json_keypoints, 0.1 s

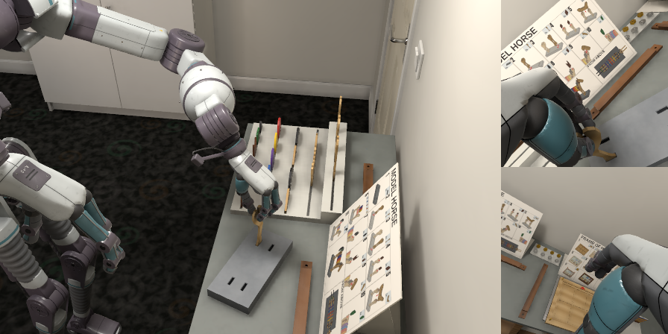R 600 -478 532, 1 0 -100, 100 0 1, 119, tips 21 -14 152, 30 130 154, 6 130 155. L 730 38 142, 2 -1 -100, -98 19 -2, 9, tips 20 -42 152, 33 -71 154, 9 -71 154. Base. Camera 1032 -919 1152, -24 72 -65, 95 30 -2
{"right": {"points": [599.1, -478.8, 652.1, 530.2, -478.6, 531.8, 669.2, -478.4, 532.5], "thumb": [21.3, -13.6, 151.9], "index": [29.9, 129.6, 153.6], "middle": [5.8, 130.3, 154.5]}, "left": {"points": [728.0, 39.3, 261.9, 716.3, 41.2, 141.6, 744.6, 35.7, 142.2], "thumb": [20.4, -41.8, 152.4], "index": [33.1, -70.7, 154.4], "middle": [8.6, -71.4, 153.8]}, "base": [0.0, 0.0, 0.000]}

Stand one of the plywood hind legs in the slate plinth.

{"right": {"points": [599.1, -478.8, 651.9, 530.2, -478.6, 531.6, 669.2, -478.4, 532.3], "thumb": [21.2, -13.5, 151.9], "index": [30.0, 129.5, 153.6]}, "left": {"points": [728.0, 39.4, 261.8, 712.3, 42.1, 141.5, 748.6, 35.1, 142.3], "thumb": [21.0, -39.2, 152.7], "index": [33.1, -76.8, 154.6], "middle": [8.6, -75.9, 154.0]}, "base": [0.0, 0.1, 0.000]}
